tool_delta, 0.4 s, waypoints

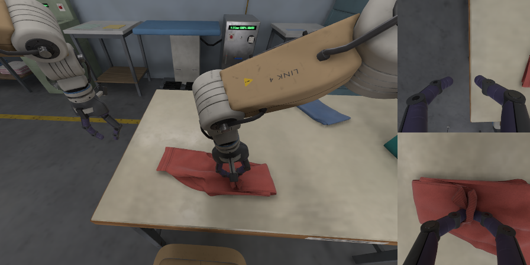R 115 420 231, 30 95 -2, -95 30 5, 0, tips 0 -1 144, 0 16 145. L -300 359 337, 0 100 0, 100 0 -5, 34, tips 0 26 146, 0 -25 147. Base. Camera 454, 0 71 70, 100 0 0

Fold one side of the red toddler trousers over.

R500509497494499500530t500475502i500508502 L500500500500500500501t500500500i500500500 B500500500
